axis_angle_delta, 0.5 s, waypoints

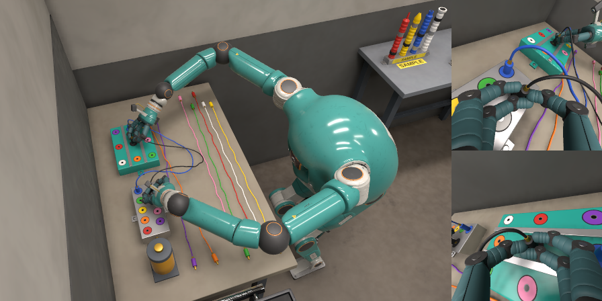R 724 -309 62, 71 43 -56, 27 -90 -35, 0, tips 0 -7 129, 12 15 132, -12 -3 127. L 698 -63 62, 26 -79 -56, -80 -50 34, 0, tips 0 8 129, 12 -15 131, -12 3 128. Base. Camera 708 741 1162, -22 -61 -76, -94 33 0

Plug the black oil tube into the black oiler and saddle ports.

right position: 0.0 0.0 -0.2; rotation: -0.18 0.98 0.05 0.3; thumb: 0.0 2.1 -1.8; index: 0.0 -2.6 -1.5; middle: 0.0 -1.0 -0.9
left position: 0.0 0.0 -0.4; rotation: 0.51 0.85 -0.14 0.3; thumb: 0.0 -1.8 -1.1; index: 0.0 2.8 -2.4; middle: 0.0 1.1 -1.0
base: 0.0 0.0 0.0
